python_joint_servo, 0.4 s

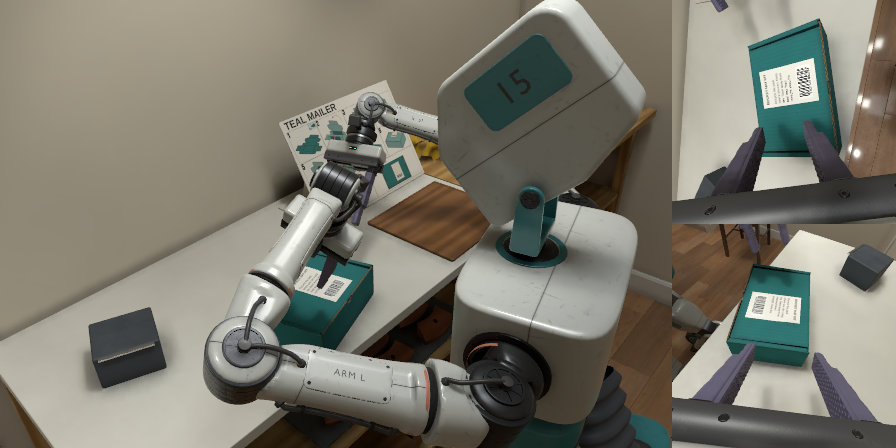R joints 92 51 -73 75 -52 89 -62, 518 -187 952, -5 71 -70, 100 6 0, 79. L joints 108 31 -75 113 -89 90 -5, 448 41 973, 41 -23 -89, -91 -7 -40, 53. Torso joints 202. Base. Camera -58 747 1606, 45 -72 -52, -86 -50 -5
right.servo_j([1.607, 0.882, -1.268, 1.311, -0.908, 1.560, -1.090])
right.gripper.move(0.079)
left.servo_j([1.885, 0.544, -1.314, 1.973, -1.551, 1.565, -0.083])
left.gripper.move(0.053)
torso.move(0.202)
base.move(0.000, 0.000, 0.000)

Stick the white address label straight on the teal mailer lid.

right.servo_j([1.614, 0.933, -1.253, 1.213, -0.897, 1.677, -1.194])
right.gripper.move(0.100)
left.servo_j([1.749, 0.933, -1.171, 2.044, -1.383, 1.471, -0.405])
left.gripper.move(0.100)
torso.move(0.203)
